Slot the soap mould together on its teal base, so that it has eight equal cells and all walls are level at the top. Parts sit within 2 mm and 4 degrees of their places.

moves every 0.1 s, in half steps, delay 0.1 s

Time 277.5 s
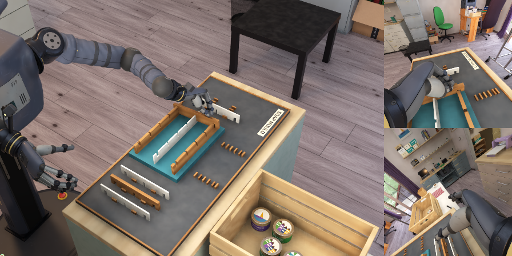C544 R416737455589540523523505403096t515488623i521606624m504606625r487607622l472604602e319747414 L511792563547585476445507417000t515458624i524449625m506451624r490460560l479460554e437775621

L493540497i499502500r500499501l500500501
L491544496
L499548497
L502550496m500499503
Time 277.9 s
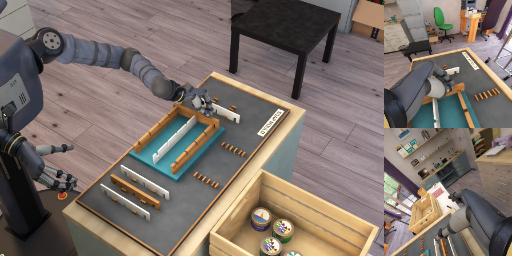C544 R416737455589540523523505403096t515488623i521606624m504606625r487607622l472604602e319747414 L511792563548584476446507416000t515458624i524449626m505452622r490459560l478459554e437776621

L505526498
L497524497i499502499m500497503
hold
hold
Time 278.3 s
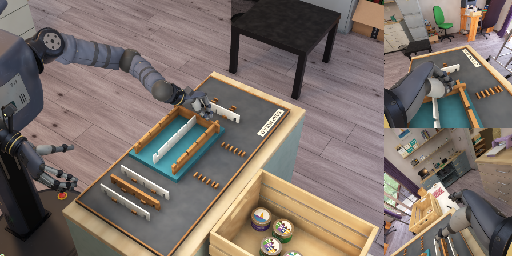C544 R416737455589540523523505403096t515488623i521606624m504606625r487607622l472604602e319747414 L511796563547585476445507417000t515459624i524450625m505453622r490459560l478459555e436777621

hold
L499502497
L499482497499500502500
L502464501
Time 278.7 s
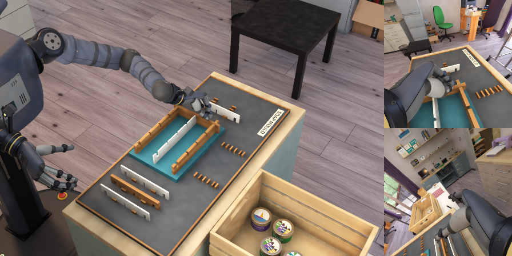C544 R417737455589540523523505403096t515488623i521606624m504606625r487607622l472604602e319747414 L510796563546586476445507417000t515459624i523450625m505452624r490459560l478459555e436777621

L499454502499500497500e511480500
L497468501501500498500
Lt501497499
hold
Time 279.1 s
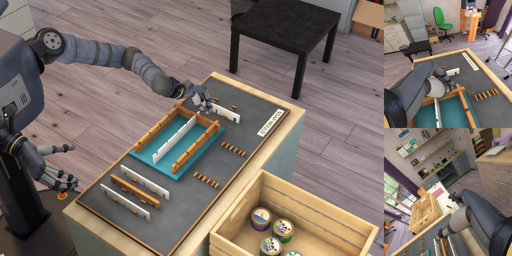C544 R417737455589541523523506403096t515488623i521606624m504606625r487607622l472604602e319747414 L510789563547585476445507417000t515458624i523450625m505450625r490459560l478459555e438774621

L502502501
hold
Lt500497499
hold
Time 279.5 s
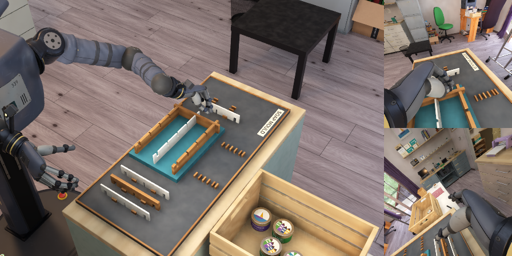C544 R417737455588541523523506403096t515488623i521606624m504606625r487607622l472604602e319747414 L511789563547585476445507417000t515458624i523450625m505450625r490459560l478459555e438774621

L500498500
Lm501501500
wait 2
L489502491504510495500t500498499i500501500m500499500r500500501l501501501
L478502477510522492500t500504500i500496500m500494500r500500502l500500502
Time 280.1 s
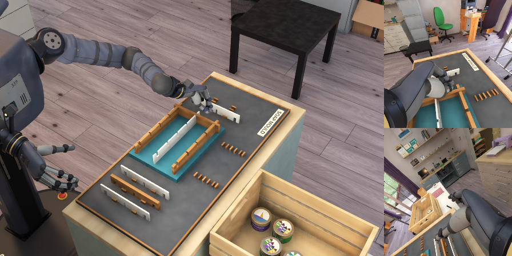C544 R417737455588541523523506403096t515488623i521606624m504606625r487607622l472604602e319747414 L511789563547585476445507417000t515458624i523450625m506451625r490459560l478459555e438774621

L464504462518536489500t500510500i501491500m500489500r500501505l500500503
L455504453522546486500t500511501i501488501m500488501l500500502
L450506449524550485500t500508500i500491500r500501503l500500502
L449506447525552483500
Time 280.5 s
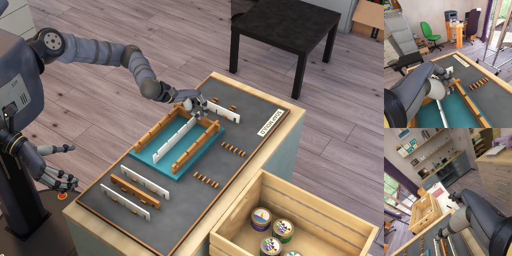C544 R417737455588541523523506403096t515488623i521606624m504606625r487607622l472604602e319747414 L504789556548584475428521434010t515466624i524442626m506441625r490459565l478460557e436774625

L450506445523554482500t500501500m500499500r500500501l500500501e493486525
L450506445523554482500
L451504447525552483500t500499500l501501501
L451504447524552485500t500499500
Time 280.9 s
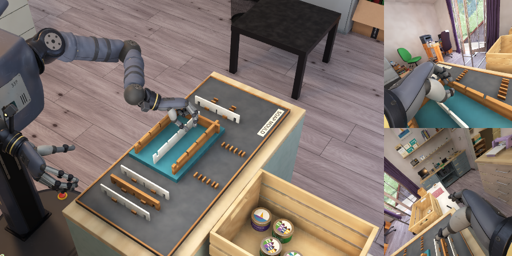C544 R417737455588541523523506403096t515488623i521606624m504606625r487607622l472604602e319747414 L493791543548583472413541473017t515470624i523438625m506438626r490460566l478460559e435772630

L451504447523552484500
L449504447523552484500
L449504447525552483500e504484506
L452504446525552483500
